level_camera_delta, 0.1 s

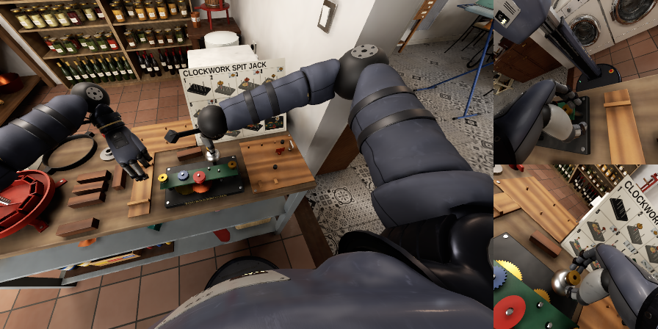R -128 460 397, 1 100 0, -38 0 92, 30, tips 15 24 125, 24 69 126, 6 69 125, -10 42 58, -22 41 52. L -336 449 292, 1 100 0, -62 1 79, 34, tips 15 -22 124, 23 -71 126, 6 -71 125, -10 -40 66, -22 -40 59. Base. Camera 1401, 0 82 58, 100 0 0

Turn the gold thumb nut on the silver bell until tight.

R501499500500449501501t500500500i500501500m500500500r500498507l501498504 L500500500500500500501t500500500i500499500m500500500r500500500l501500500 B500500500
